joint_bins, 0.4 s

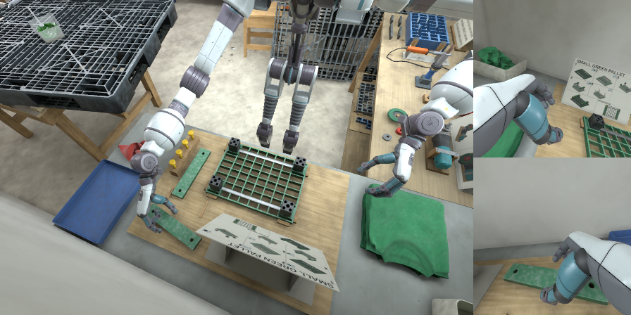R joints 49 23 -20 53 62 -43 13, 911 -267 838, 13 63 -77, 98 -21 0, 47, tips 22 12 153, 22 104 155, 9 54 93. L joints 53 93 -77 121 4 -15 137, 543 414 992, 32 -63 -71, -89 -46 1, 60, tips 21 -18 153, 30 -98 155, 6 -99 155. Torso joints 555. Base. Camera 1027 136 1726, -48 -23 -85, -37 93 -5

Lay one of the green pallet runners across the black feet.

129 120 128 113 131 136 116 100 128 128 128 128 128 128 128 128 128 128 128 128 128 128 128 128 130 128 128 128 128 128 128 128 128 128 128 128 128 128
